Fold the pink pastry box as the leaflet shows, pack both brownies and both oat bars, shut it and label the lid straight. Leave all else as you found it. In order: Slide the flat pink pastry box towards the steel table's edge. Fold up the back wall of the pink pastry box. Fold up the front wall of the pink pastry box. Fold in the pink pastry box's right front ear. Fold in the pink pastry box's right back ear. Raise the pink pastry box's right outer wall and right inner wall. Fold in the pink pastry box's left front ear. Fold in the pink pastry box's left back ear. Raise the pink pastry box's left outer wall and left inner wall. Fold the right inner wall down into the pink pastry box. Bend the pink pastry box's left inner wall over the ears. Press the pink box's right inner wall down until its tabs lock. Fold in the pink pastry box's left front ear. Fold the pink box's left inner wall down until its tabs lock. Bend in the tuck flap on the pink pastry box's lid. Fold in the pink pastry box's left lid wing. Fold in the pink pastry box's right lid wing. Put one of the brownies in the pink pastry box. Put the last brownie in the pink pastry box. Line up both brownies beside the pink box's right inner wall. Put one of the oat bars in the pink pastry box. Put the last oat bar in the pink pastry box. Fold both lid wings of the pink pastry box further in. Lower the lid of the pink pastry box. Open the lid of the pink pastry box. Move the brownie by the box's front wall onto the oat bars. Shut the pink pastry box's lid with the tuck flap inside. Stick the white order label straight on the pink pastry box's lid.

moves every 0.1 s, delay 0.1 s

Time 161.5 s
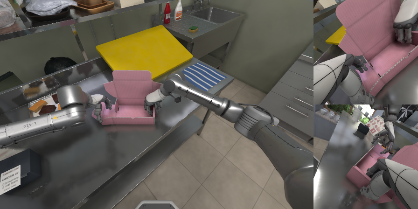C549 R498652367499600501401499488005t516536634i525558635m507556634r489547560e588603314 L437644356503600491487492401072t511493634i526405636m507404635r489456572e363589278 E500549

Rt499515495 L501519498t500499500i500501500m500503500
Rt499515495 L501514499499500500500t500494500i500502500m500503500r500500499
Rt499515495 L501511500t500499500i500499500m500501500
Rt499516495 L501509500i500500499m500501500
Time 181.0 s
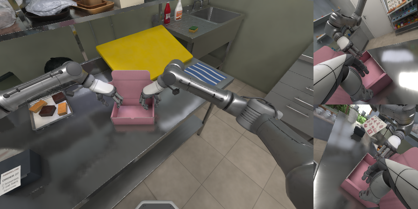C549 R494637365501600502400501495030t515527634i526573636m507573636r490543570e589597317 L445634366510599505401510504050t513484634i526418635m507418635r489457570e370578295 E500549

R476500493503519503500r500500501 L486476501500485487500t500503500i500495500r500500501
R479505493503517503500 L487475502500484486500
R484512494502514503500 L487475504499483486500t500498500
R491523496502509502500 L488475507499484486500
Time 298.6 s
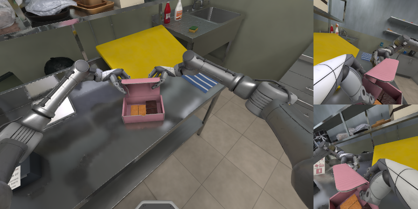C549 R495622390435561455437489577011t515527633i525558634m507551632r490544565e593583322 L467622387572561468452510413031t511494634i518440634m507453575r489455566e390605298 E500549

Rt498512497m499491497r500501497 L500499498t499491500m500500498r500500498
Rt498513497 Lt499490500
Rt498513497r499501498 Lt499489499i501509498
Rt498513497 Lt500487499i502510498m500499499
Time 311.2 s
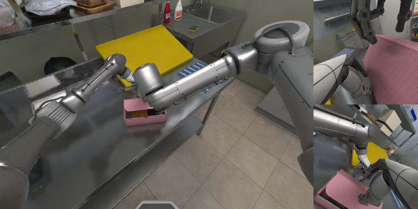C549 R487613362498599512485488598056t513516634i526589636m507589635r489543572e579544332 L483642386510598480401507484016t515472634i516427635m507453580r490457571e414599317 E500549

hold
R504502492508500501500t500498500i500501500m500501500 L487494509t500503500i500497500
R507505484515500503500t499495500i500504500m500505500 L473490517t499506500i500493500
R508509481519500503500t499492500i500508500m500508500 L460489512t499509500i500491500
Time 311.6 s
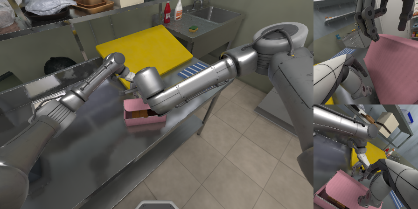C549 R488613360497598522486478596062t512512634i526590636m507590635r489543572e580547332 L477640390510598480402507484021t514475634i516423635m507453580r490457571e414596318 E500549

R507513484518500503500t499491500i500509500m500508500 L454492500t499510500i500490500
R504516489515500502500e494524500 L449493493t498511500i500490500
R502519495512500502500i500502500e494523499 L448493491t499509500i500491500
R500519500510500502500m500501500e494521499 L449493491t499506500i500494500
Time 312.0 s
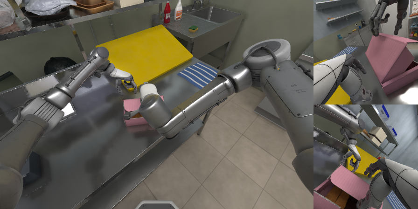C549 R490618356494591541487459590078t511504634i526599636m507598635r489543572e579555332 L460638390510598481402507484038t512487634i516412635m507453580r490457571e406594316 E500549

R500516503508500502500 L452493490501500501500
R500506507503500500500 L460494483503500502500
R499494512498500500500 L470492474507500503500
R499485515493500499500 L480492464511500504500e459507461
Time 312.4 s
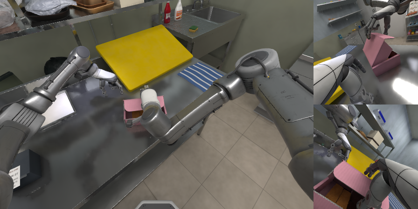C549 R490623359493588548487452587079t511503634i526599636m507598635r489543572e577562332 L442636385509598484401506484044t512491634i516408635m507453580r490457571e393593309 E500549

R499480517489500498500 L489492456514500505500
R498479519487500498500e505469501 L493492453515500505500
R498480521486500498500t500501500e503468501 L495493453515500505500
R498481522486500498500 L495493454515500505500
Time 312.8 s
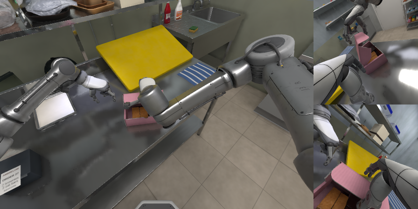C549 R489616368496595531486469594080t511503634i526599636m507598635r489543572e580549333 L436633366501600508401502485044t512491634i516408635m507453580r490457571e372597285 E500549

R498483523486500498500 L495494457513500504500
R497485524487500499500 L497496471508501502500
R497485526488500499500t500501500 L500498488503501501500
R497488527490500499500e490483500
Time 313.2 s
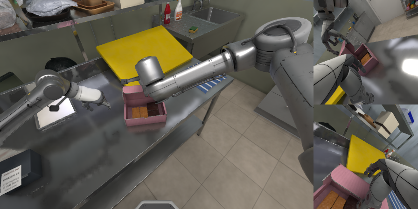C549 R488611376498599514486486598080t511503634i526599636m507598635r489543572e579543333 L434631355497598521401500486044t512491634i516408635m507453580r490457571e365598272 E500549

R497490528491500499500
R497492528492500499500t500502500
R497493527493500499500
R497494527493500499500
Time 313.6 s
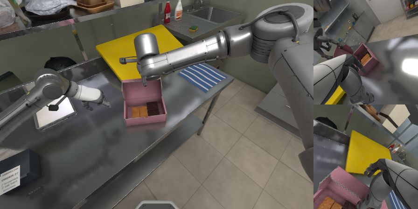C549 R486607387499600500485500599079t511503634i526599636m507598635r489543572e575536332 L434630355497598521401500486044t512491634i516408635m507453580r490457571e365597272 E500549

R497495526494500499500
R498497517
R500498506499500500500
hold
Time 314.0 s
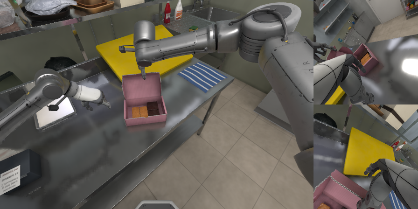C549 R485606395501600493485507599078t511504634i526599636m507598635r489543572e568536333 L434630355497598520401500486044t512491634i516408635m507453580r490457571e365597272 E500549

hold
hold
Rt500500501
L512501500
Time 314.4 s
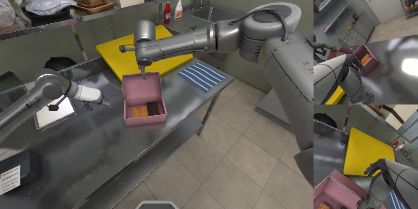C549 R485605396501600493485507599079t511504634i526599636m507598635r489543572e568536333 L434630355497598520401500486044t512491634i516408635m507453580r490457571e365597272 E500549

L533503501
Rt500501500 L550504502
L556505502
L556505502500499500500
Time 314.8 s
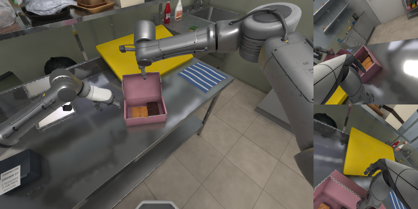C549 R485605396501600492485508599079t511503634i526599636m507598635r489543572e568536333 L450632356497598520401500486044t512491634i516408635m507453580r490457571e373603280 E500549

L556505501e537521525
L555504502e539520525
L555503504501500501500
L555502506
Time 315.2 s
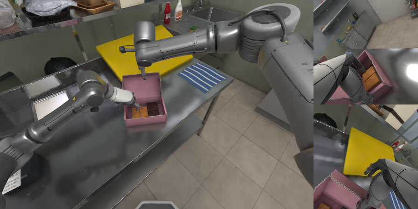C549 R485606396501600493485507599079t511503634i526599636m507598635r489543572e568536333 L470635357496598520401499485044t512491634i516408635m507453580r490457571e384609288 E500549

R501499499t500500499 L555500508501500501500
L551503507500499502500
L544508505500499502500
L532516503500500502500
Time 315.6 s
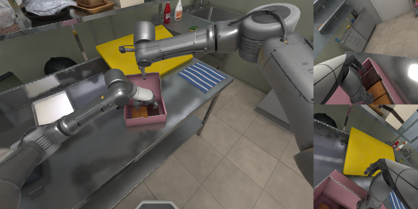C549 R484606395501600492485508599079t511503633i526599636m507598635r489543572e567536333 L491636360493598520401496484044t512491634i516408635m507453580r490457571e401613299 E500549

L520525502500500503500
L511523500
L504512499
Rt500501501 L501503499
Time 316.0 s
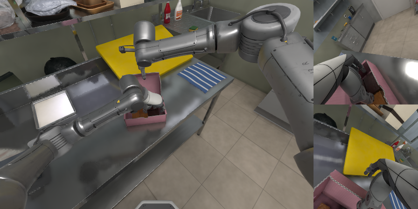C549 R484606395501600493485507599079t511503633i526599636m507598635r489543572e567536333 L499645361490598519402493484044t512491634i516409635m507453580r490457571e410616302 E500549

hold
Li500498500
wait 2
L501504499
L501510500i500498500
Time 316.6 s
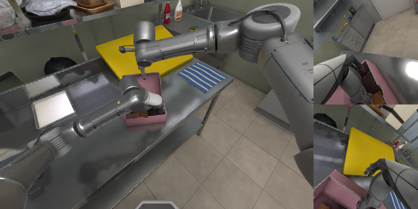C549 R484606395501600493485507599079t511503634i526599636m507598635r489543572e567536333 L499645361491598519402494484044t512491634i516408635m507453580r490457571e410616301 E500549

L501513500i500497500
L502513500
L502508499
hold
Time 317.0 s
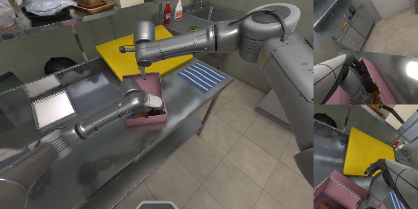C549 R484606396501600493485507599079t511503634i526599636m507598635r489543572e567536333 L499650362491598520402494484045t512491634i516408636m507453580r490457571e411618300 E500549

L501503499i500498500
hold
Rt500500499 L501502499i500501500
L501500499t501496500i500504500
L500499499
Li500498500
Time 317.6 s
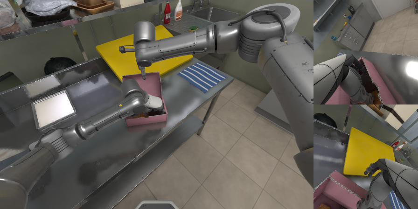C549 R484606396501600493485507599079t511503633i526599636m507598635r489543572e567536333 L499650362490598519402493484044t512491634i516409636m507453580r490457571e411618300 E500549

hold
Lt501496501
Rt500500501
L501499499i500499500
Lt500498500
Lt500499500i500499500
Rt500501500
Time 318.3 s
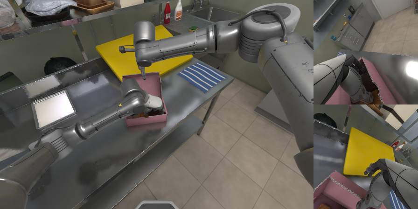C549 R484606395501600493485507599079t511503634i526599636m507598635r489543572e567536333 L499650362490598519402493484044t512490634i516405636m507453580r490457571e411618300 E500549

Li500499500
hold
Rt500501500 Li500499500
Li500498500
Rt500501500
Rt500501500 Lt499503500
Lt500499500i501503500m500500499r500500499
Rt500501500 Lm500500497r500500497
Li500502500m500500496r500500497
Lt500497500i500501500r500500497
Li500501500m500500497r500499497
hold
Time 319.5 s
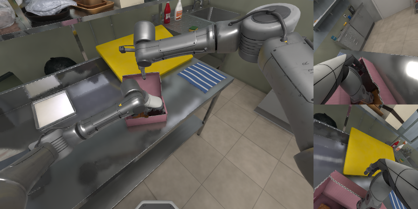C549 R484606395501600493485507599079t511504634i526599636m507598635r489543572e567536333 L499650362490598519402493484043t512489634i517408636m507453576r490456567e411618300 E500549

Li500501500
Lm500500499
hold
hold
Li500502500
hold
hold
Lt500497500
hold
Rt500499500
hold
hold
hold
Rt500501500
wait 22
Rt500501500
hold
hold
hold
hold
hold
hold
hold
L501501499500500502500
L502501499499500505500
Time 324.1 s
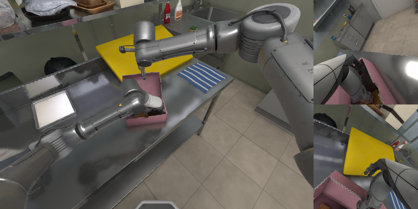C549 R484606395501600493485507599079t511504634i526599636m507598635r489543572e567536333 L499650362490598519402493484042t512489634i517408636m507453574r490456566e411618300 E500549

L503501499499500506500
L503502499499500506500t500498500i500502500
Lt500498500
Rt500499500 L502502500t500498499i501502499
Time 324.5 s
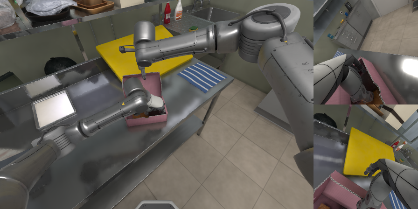C549 R484606396501600493485507599079t511504634i526599636m507598635r489543572e567536333 L499650362483597518402486484038t513486634i516410636m507453574r490456566e413616303 E500549

Lt500498499
L501501499500499502500
Rt500501500 Lt500498500i500501500
Lt500498500
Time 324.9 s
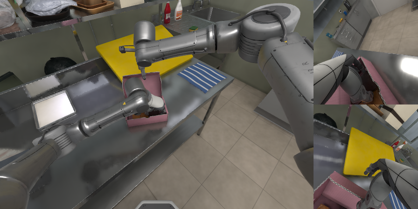C549 R484606396501600493485507599080t511502634i526599636m507598635r489543572e567536333 L499650362483597518402486484037t513486634i516411635m507453574r490456566e413616303 E500549

Lt500498500
Lt500496500i500504500
Lt500496500
Lt500496500
Lt500496500
L501499500t500496500
L501498500t500496500
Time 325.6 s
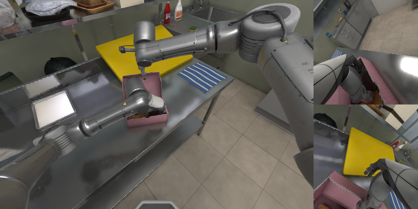C549 R484606396501600493485507599079t511503634i526599636m507598635r489543572e567536333 L499650362482597518403485483036t513485634i516412635m507453574r490456566e413616303 E500549

L501496499
L501495499
L501495499t500497500i501503500
L501496499t500497500i501504500
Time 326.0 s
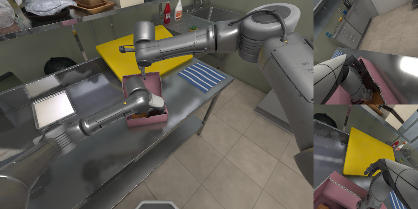C549 R484606395501600493485507599079t511503634i526599636m507598635r489543572e567536333 L499649362482597518403485483032t513482634i516413635m507453574r490456566e413616304 E500549

L500497499e503501500
L500498499t500497500i500504500
Lt500497500i500504500
Li500504500
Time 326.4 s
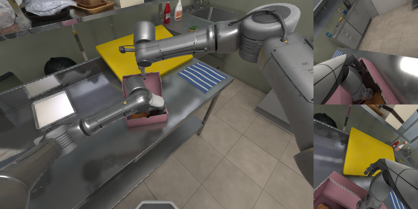C549 R484606395501600493485507599079t511503634i526599636m507598635r489543572e567536333 L499648362482597518403485483028t514479634i517416635m507453574r490456566e414616304 E500549

Lt500497499i500505499
Lt500497499i500505499
Li500505500
R500499498 Lt500499500
